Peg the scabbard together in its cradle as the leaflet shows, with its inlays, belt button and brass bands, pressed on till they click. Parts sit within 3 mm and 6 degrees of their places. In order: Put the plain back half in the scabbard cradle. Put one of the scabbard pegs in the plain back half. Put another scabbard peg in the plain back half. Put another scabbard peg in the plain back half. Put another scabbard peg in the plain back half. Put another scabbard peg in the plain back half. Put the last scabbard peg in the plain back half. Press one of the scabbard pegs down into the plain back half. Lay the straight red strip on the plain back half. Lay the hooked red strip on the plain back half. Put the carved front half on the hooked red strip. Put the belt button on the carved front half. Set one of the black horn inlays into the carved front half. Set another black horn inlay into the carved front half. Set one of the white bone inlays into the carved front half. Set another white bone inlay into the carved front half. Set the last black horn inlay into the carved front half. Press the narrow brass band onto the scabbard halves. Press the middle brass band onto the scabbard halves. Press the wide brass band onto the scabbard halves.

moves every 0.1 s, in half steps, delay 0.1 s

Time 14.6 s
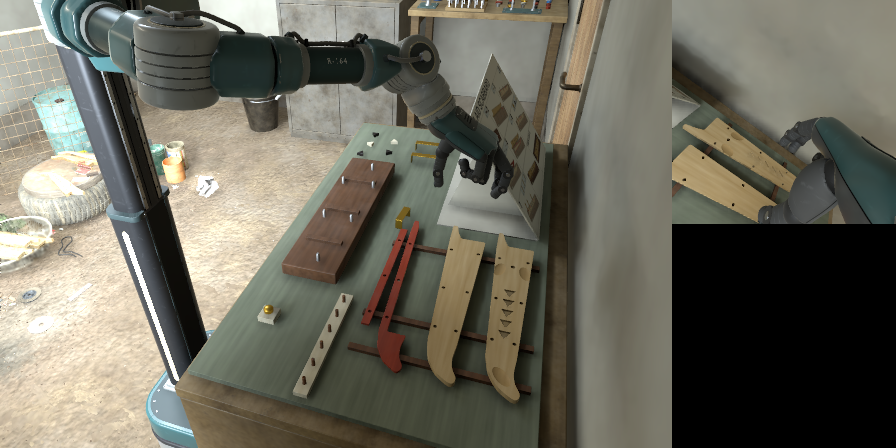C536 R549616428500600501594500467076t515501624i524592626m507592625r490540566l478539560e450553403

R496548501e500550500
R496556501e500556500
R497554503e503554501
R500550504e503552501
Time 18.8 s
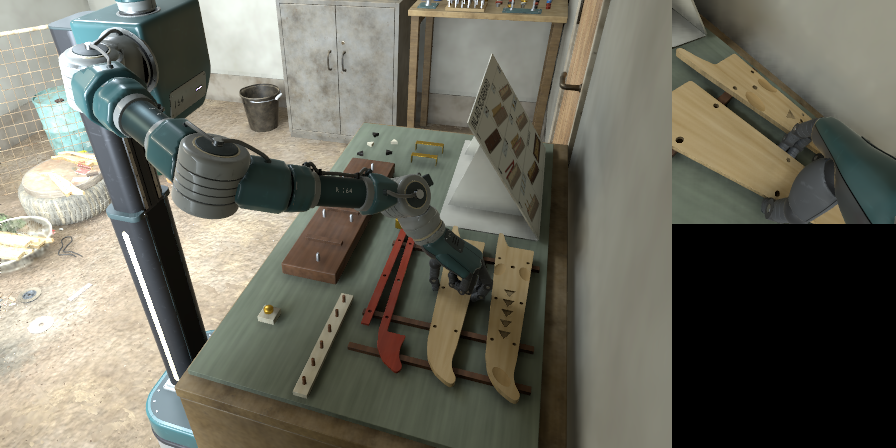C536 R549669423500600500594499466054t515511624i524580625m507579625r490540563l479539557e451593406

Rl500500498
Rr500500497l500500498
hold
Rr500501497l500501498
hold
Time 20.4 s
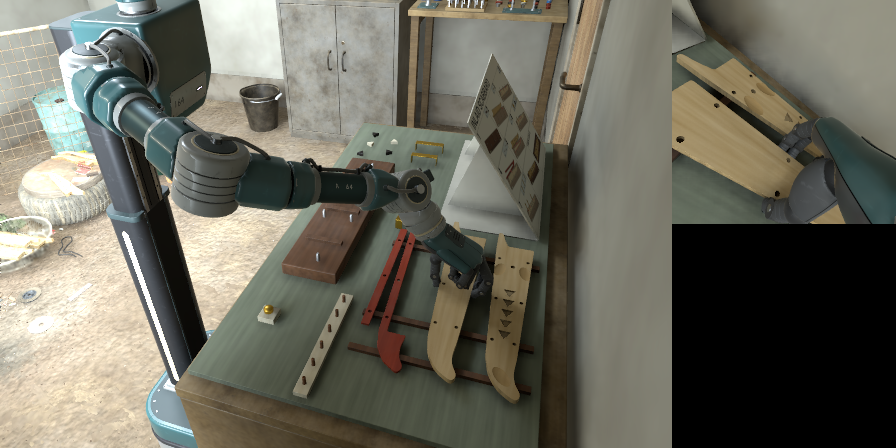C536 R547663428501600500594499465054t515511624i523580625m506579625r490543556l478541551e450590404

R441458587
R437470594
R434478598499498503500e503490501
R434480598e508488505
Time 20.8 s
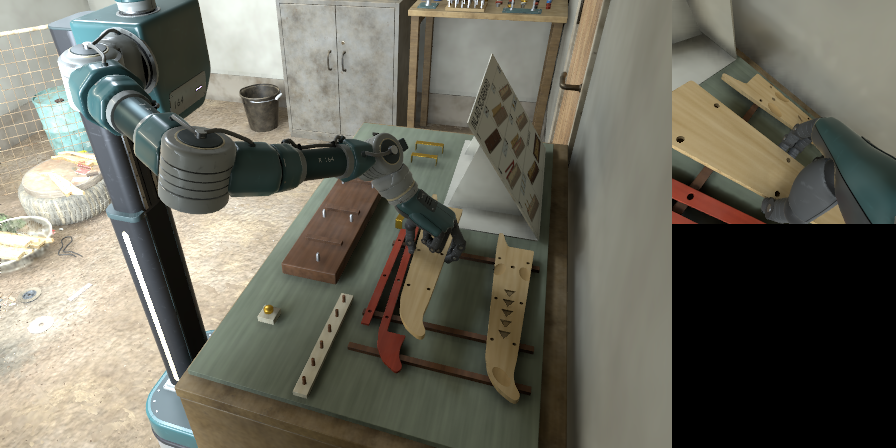C536 R536657443501600500594499465054t515511624i523580625m506579625r490543556l478541551e449587403

R434482598e516496513
R435488600e519502516
R435490600501498502500e524506523
R435494600e532508533
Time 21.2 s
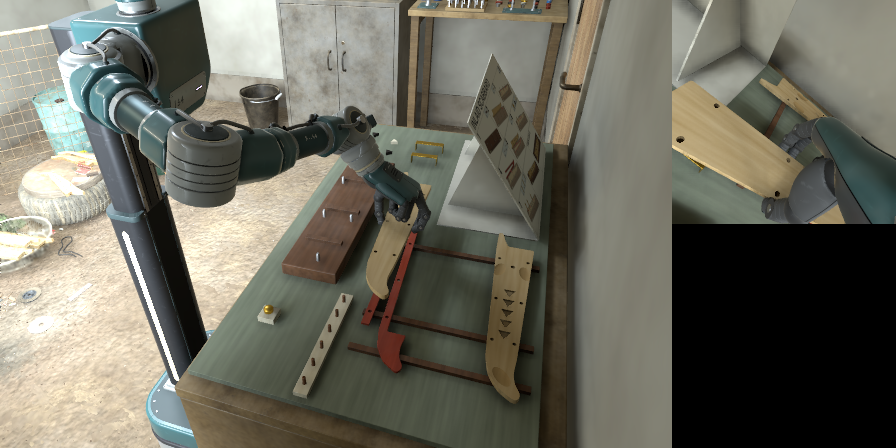C536 R521654465501600499594499467054t515511624i523580625m506579625r490543556l478541551e453587406

R434496598e532512535
R434500598e538514543
R436502597500498500500e539520552
R443510586e537520552
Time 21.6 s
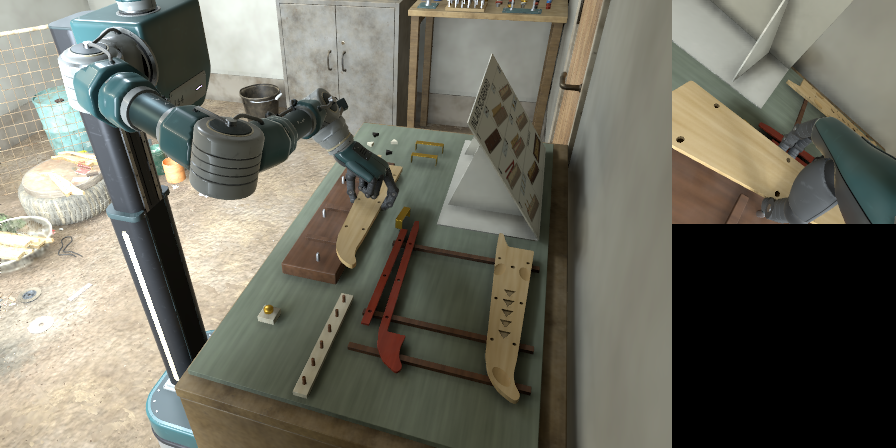C536 R510654482501600500594499467054t515511624i523580625m506579625r490543556l478541551e460590415

R457518566
R473518540t500521497
hold
R496500506
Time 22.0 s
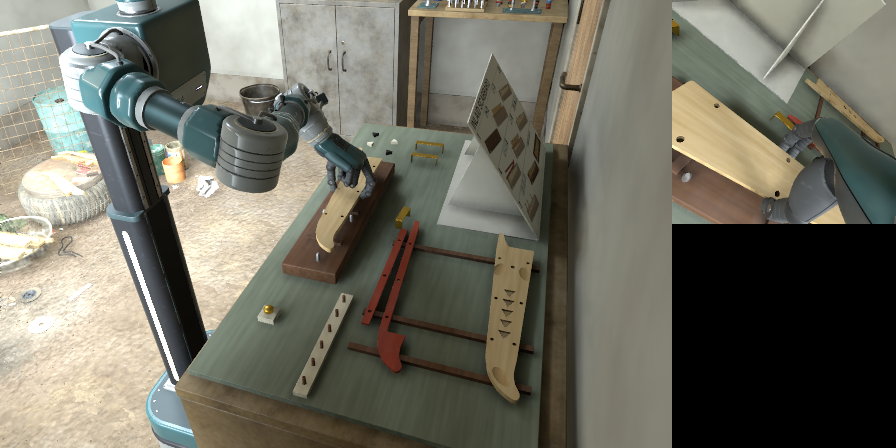C536 R502657494501600500595499468054t515511624i523580625m506579625r490543556l478541551e464594422

hold
hold
R497506508501502502500
R496512512500506504500
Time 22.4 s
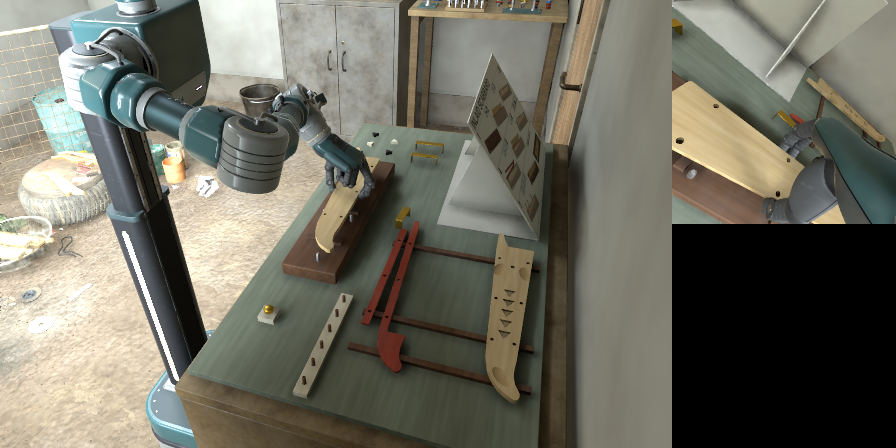C536 R502657494500600500595500468054t514511624i523580625m506579625r490543556l478541551e464594422

R498518511
R500520506
R499518503
R498512501
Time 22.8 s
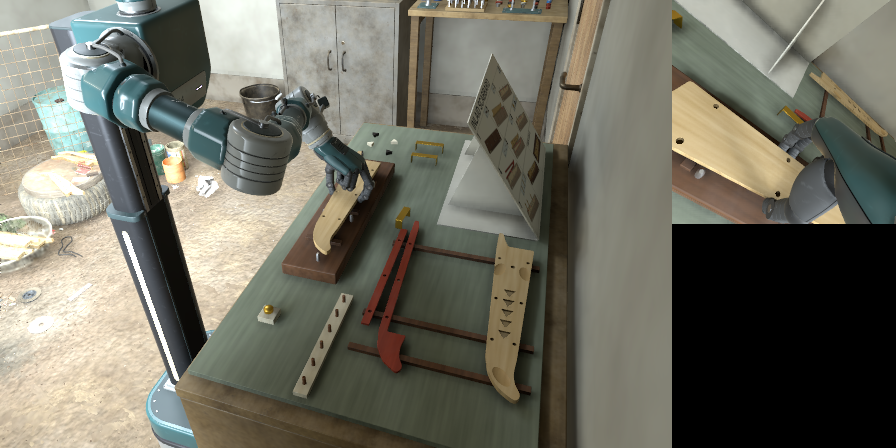C536 R502661496498600500594502465054t514511624i523580625m506579625r490543556l478541551e465597424

R499506503
hold
R497500503
hold
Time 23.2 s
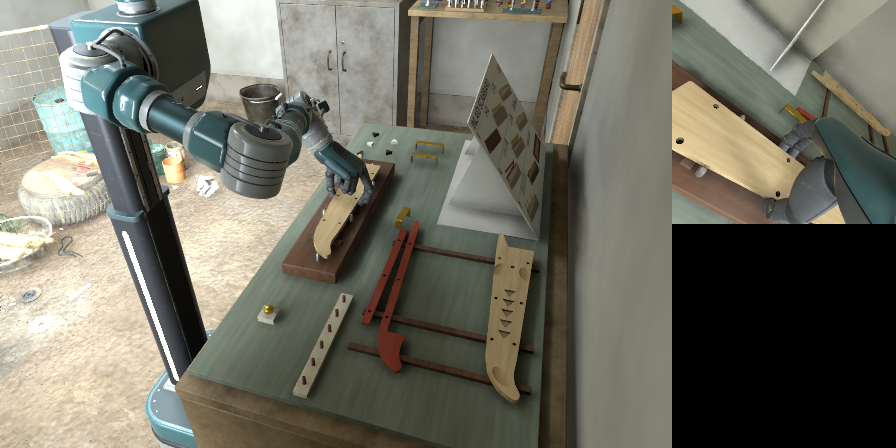C536 R502662495498600500594501465054t514511624i523580625m506579625r490543556l478541551e465597425

Rt501516498i500492499m500492498
Rt500505500i500497500m500497500
Rt500499500i500501500m500501500
Rt500499500
Rt500499500i500502500m500502500
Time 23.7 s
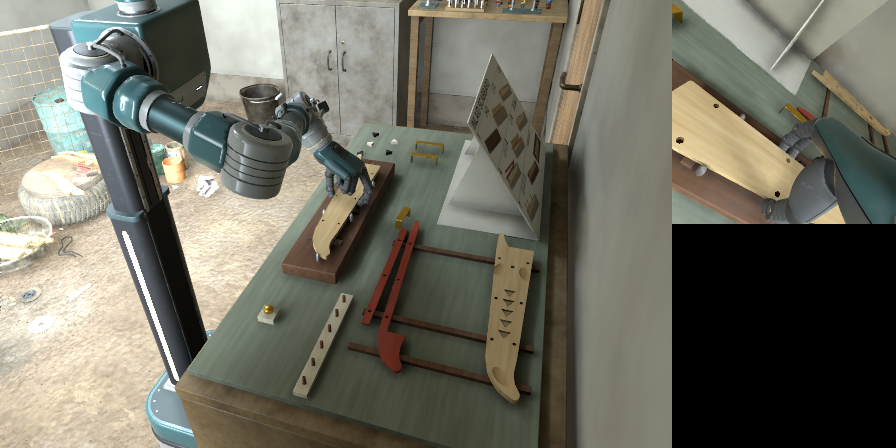C536 R501663495498600500594501465057t514509624i524581625m506581626r490543556l478541551e465597424

Rt500498500i500502500m500502500
Rt500495500i500506500m500507500r500499501l500499501
Rt500494500i500507500m500508500r500499502l501498503
Rt500497500r500498506l501498505
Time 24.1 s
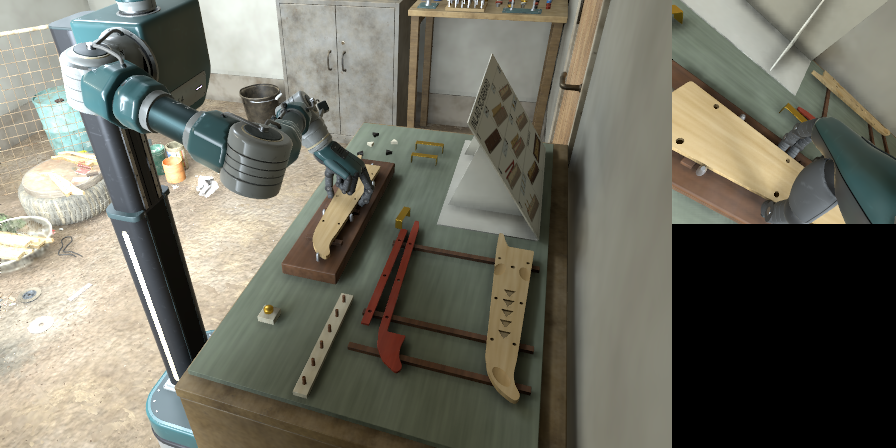C536 R501662495498600500594501465065t514505624i524586625m506585626r490543556l478541551e465597424

Rr500499504
R499498503r500499507
R499488503t501501500r500499505l500500502
R499476503r500499503
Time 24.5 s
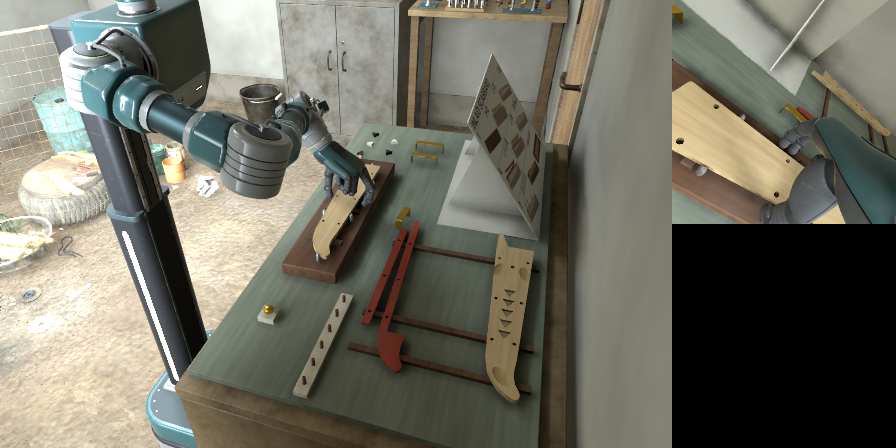C536 R501662495498600500594501465071t515504624i524589625m506590626r490540564l479539556e465597424

R501468502r500500502l500500502e503478497
R499466503r500500501e503478497
R499476503l500500502e502486499
Re500496500
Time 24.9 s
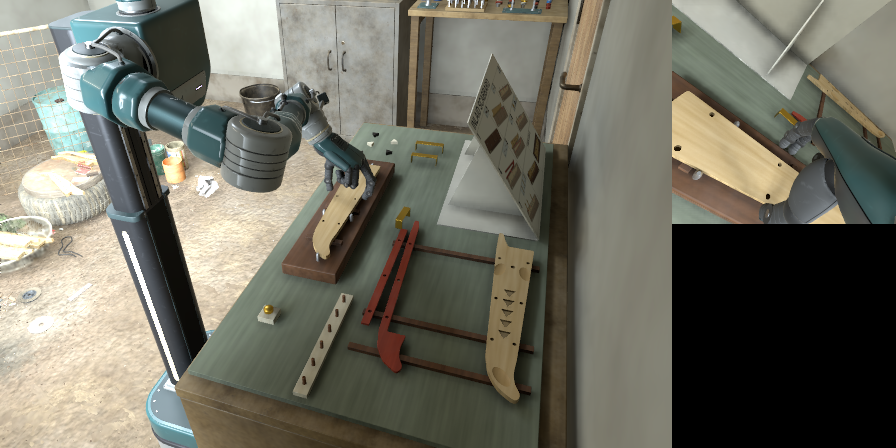C536 R501656495499600500594501465070t515504624i524589625m506590626r490540566l478539558e465593424

hold
hold
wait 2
Ri500501500m500499500
Rt500496500i498505500m499487497
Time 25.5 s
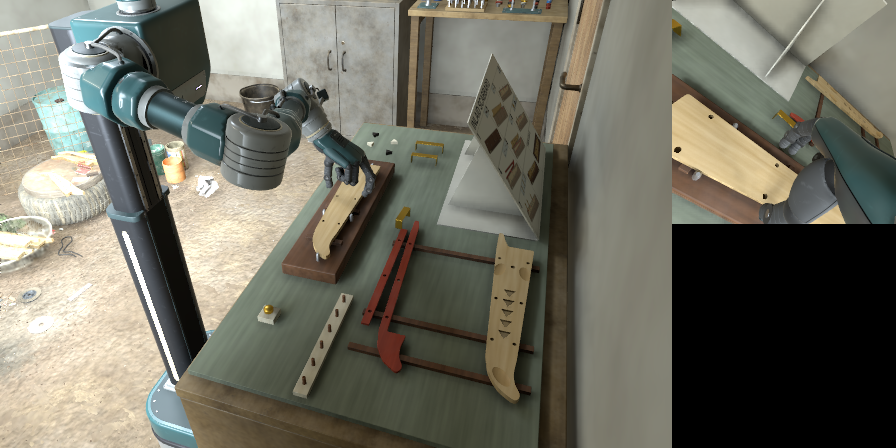C536 R501656495498600500594501465070t515504624i524590625m506589626r490540566l478539559e465593424

Rt500490500i495511500m499465480
Rt500486499i494511499m500459462
Rt500488498i494510498m501470458
Rt500493499m501488473
